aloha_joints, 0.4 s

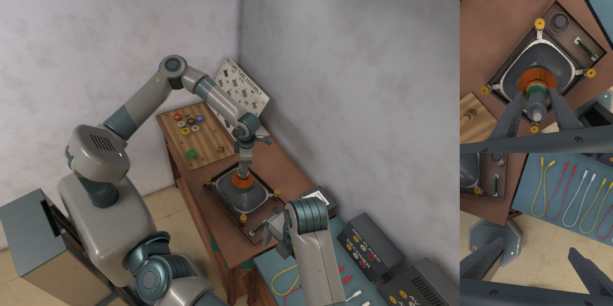R joints 123 76 -80 129 -55 115 -118, 348 -400 379, 0 0 -100, 0 -100 0, 128. L joints 111 15 -108 100 108 -75 40, 559 -1 202, 0 0 -100, -64 -77 0, 48. Torso joints 634. Base. Camera 54 -508 1144, 42 50 -76, 78 -63 2
[1.939, 0.255, -1.890, 1.754, 1.887, -1.301, 0.705, 0.38, 2.143, 1.324, -1.400, 2.252, -0.962, 2.015, -2.058, 1.00, 0.634, 0.000, 0.000, 0.000]

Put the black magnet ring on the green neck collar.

[1.953, 0.258, -1.877, 1.750, 1.905, -1.318, 0.700, 0.38, 2.143, 1.324, -1.400, 2.253, -0.961, 2.015, -2.058, 1.00, 0.634, 0.000, 0.000, 0.000]
